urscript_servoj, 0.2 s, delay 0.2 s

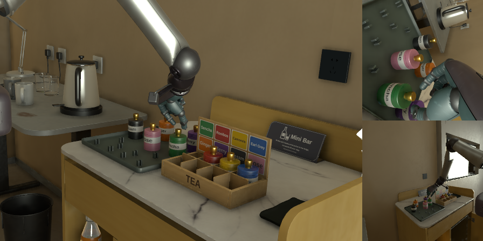R joints -1 55 -20 89 -94 -57 6, 633 4 101, 50 0 -87, 0 100 0, 18, tips 15 24 124, 15 70 125, 6 43 74, -9 40 66, -21 39 60. Torso joints 731. Base. Camera -142 -871 417, 65 72 -25, 75 -66 5
servoj([-0.0175, 0.9641, -0.3461, 1.5569, -1.6489, -0.9879, 0.1103])
rq_move(208)
set_thumb([0.015, 0.024, 0.124])
set_index([0.015, 0.070, 0.125])
set_middle([0.006, 0.043, 0.074])
set_ring([-0.009, 0.040, 0.066])
set_little([-0.021, 0.039, 0.060])
set_torso([0.731])
set_base([0.000, 0.000, 0.0000])

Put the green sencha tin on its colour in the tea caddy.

servoj([-0.0061, 1.0097, -0.3316, 1.5439, -1.6208, -0.9769, 0.0708])
rq_move(231)
set_thumb([0.015, 0.030, 0.124])
set_index([0.015, 0.064, 0.125])
set_middle([0.006, 0.044, 0.074])
set_base([0.000, 0.000, -0.0001])
